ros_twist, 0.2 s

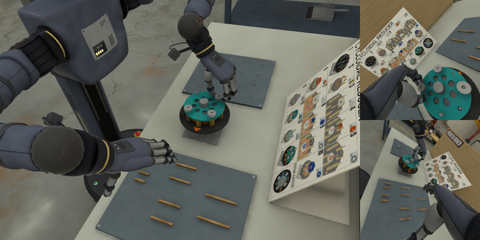R 539 -360 192, 0 0 -100, 34 94 0, 96, tips 15 -26 115, 21 119 115, 4 121 117, -12 121 113, -28 117 92. L 552 15 114, 0 -1 -100, -99 13 0, 26, tips 15 -26 125, 23 -67 126, 6 -67 125, -10 -40 64, -21 -39 59. Base. Camera 830 -571 707, -41 55 -73, 85 51 -9

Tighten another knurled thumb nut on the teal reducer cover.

right_twist: {linear: {x: 0.000, y: 0.000, z: 0.000}, angular: {x: 0.00, y: 0.00, z: 0.00}}
right_gripper: {position: 0.096}
right_thumb: {thumb_x: 0.000, thumb_y: 0.000, thumb_z: 0.000}
right_index: {index_x: 0.000, index_y: 0.000, index_z: 0.000}
right_middle: {middle_x: 0.000, middle_y: 0.000, middle_z: 0.000}
right_ring: {ring_x: 0.000, ring_y: 0.000, ring_z: 0.000}
right_little: {little_x: 0.000, little_y: 0.000, little_z: 0.000}
left_twist: {linear: {x: 0.000, y: 0.000, z: 0.000}, angular: {x: 0.01, y: -0.01, z: 2.08}}
left_gripper: {position: 0.027}
left_thumb: {thumb_x: 0.000, thumb_y: 0.000, thumb_z: 0.000}
left_index: {index_x: 0.000, index_y: 0.000, index_z: 0.000}
left_middle: {middle_x: 0.000, middle_y: 0.000, middle_z: 0.000}
left_ring: {ring_x: 0.000, ring_y: 0.000, ring_z: 0.000}
left_little: {little_x: 0.000, little_y: 0.000, little_z: 0.000}
cmd_vel: {linear: {x: 0.000, y: 0.000}, angular: {z: 0.00}}
